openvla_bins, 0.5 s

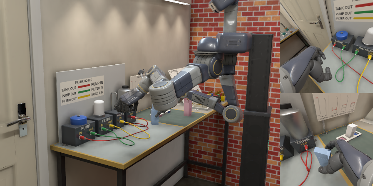R 92 125 1900, -63 77 0, -23 -18 96, 69, tips 15 4 125, 24 88 126, 7 88 125, -10 41 64, -21 39 58. L -67 94 1487, -15 86 48, 92 -6 39, 18, tips 17 -24 107, 17 -70 108, 7 -43 74, -10 -41 66, -21 -39 59. Base. Camera 534, 1 -98 -18

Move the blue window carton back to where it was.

142 109 128 128 128 128 183 128 128 128 128 128 128 128 128 128 128 128 129 128 128 128 128 128 128 128 128 128 49 128 128 128 128 128 128 128 128 128 128 128 128 128 128 128 128 128 128
